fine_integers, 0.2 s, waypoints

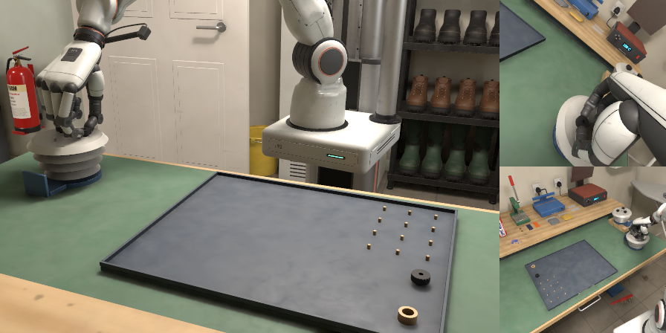R 620 -297 922, 1 0 -100, 99 16 1, 8, tips 22 45 155, 26 85 157, 9 63 98, -14 59 89, -30 58 80. Base. Camera 1359 528 1263, -81 -46 -36, -50 87 0
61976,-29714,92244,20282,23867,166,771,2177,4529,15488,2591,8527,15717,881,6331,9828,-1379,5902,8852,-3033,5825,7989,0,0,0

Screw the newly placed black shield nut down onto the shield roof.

61953,-29729,92248,20307,23843,162,1348,2643,3979,15474,2454,9034,15711,879,6326,9791,-1385,5896,8777,-2994,5830,7995,-48,-21,-1
